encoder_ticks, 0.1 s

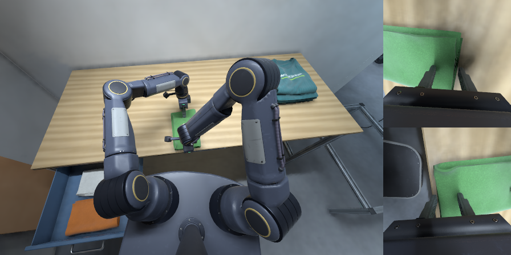R joints -34 60 10 116 98 -29 14, 344 62 831, 22 6 -97, 95 23 22, 45. L joints 16 77 47 65 -63 79 -37, 552 107 827, -22 -6 -97, 95 24 -22, 49. Torso joints 557. Base. Head 6 60. Camera 40 8 1554, 49 5 -87, 10 -100 0
1661,2736,2157,3363,3166,1714,2202,45,2235,2929,2582,2789,1333,2947,1624,49,557,0,0,2048,2113,2733

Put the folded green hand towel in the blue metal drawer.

1659,2743,2153,3361,3157,1718,2211,45,2237,2932,2579,2791,1331,2942,1625,49,557,0,0,2048,2114,2733
